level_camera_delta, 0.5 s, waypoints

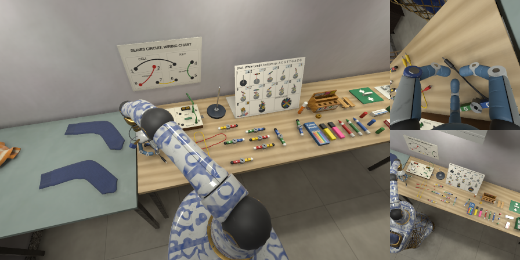R -193 771 438, 40 82 -41, -57 57 59, 20, tips 0 -18 133, 16 9 133, -16 9 133. Base. Head -14 53. Camera 813, 0 80 60, 100 0 0

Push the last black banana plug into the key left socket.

R529532488501500500501i500500500m500500500 B500501500 E500499
